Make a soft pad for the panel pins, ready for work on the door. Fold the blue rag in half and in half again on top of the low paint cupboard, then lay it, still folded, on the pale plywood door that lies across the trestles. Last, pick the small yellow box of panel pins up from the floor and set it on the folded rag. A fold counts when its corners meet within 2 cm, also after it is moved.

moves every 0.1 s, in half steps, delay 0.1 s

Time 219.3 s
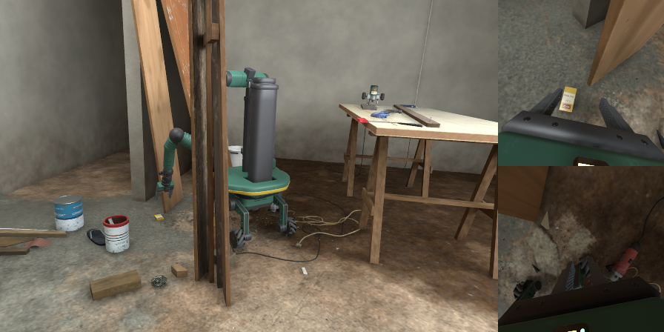C514 R504671896500600500593500537030e534550846 L351717813475587542586500551084e392587754

L470576487504500503500
L478570489
L483560493501498502500
L488554500
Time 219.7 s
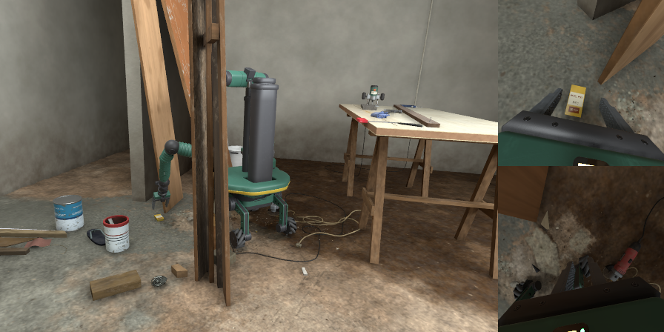C514 R504671896500600500593500537030e534550846 L345734811474586544586499551084e385605749

L492552502
L495546503
L496534502
L498518501
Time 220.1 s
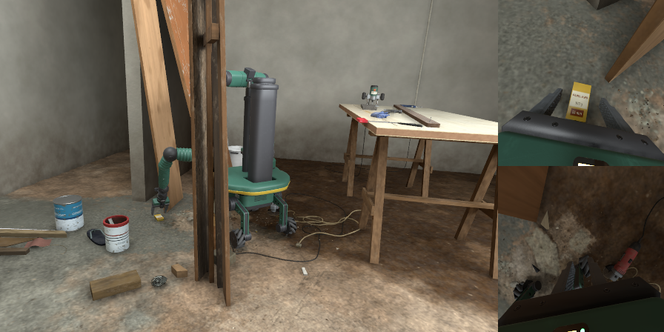C514 R504671896500600500593500537030e534550846 L343745811474586544586500552084e382617749

hold
hold
hold
L500504500500500500497
L500510500
